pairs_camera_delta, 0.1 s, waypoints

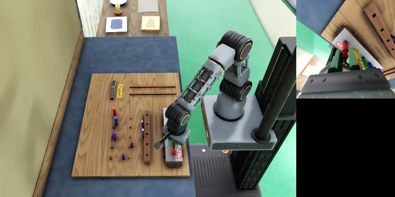R 110 187 1142, 1 68 73, -82 -41 39, 19. Base. Camera 1088, -1 -68 -73

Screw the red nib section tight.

rotation rx=-0.3 ry=-20.5 rz=-21.2 | base forward=+0 left=+0 turn_left=+0.0
